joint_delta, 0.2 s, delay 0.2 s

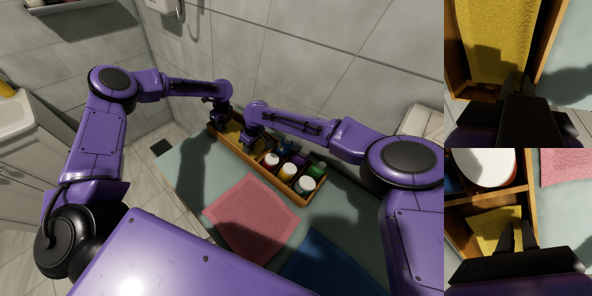R joints 104 -3 63 69 -43 -83 23, 522 67 844, 2 0 -100, -91 41 -2, 20. L joints 112 31 48 78 -42 -77 -58, 592 221 845, 1 -1 -100, -91 41 -1, 20. Torso joints 684. Base. Head 22 54. Camera 118 28 1391, 54 22 -81, 38 -93 0

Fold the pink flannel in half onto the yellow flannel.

R540520527533537458526509 L553513497531536455521505 B500500500
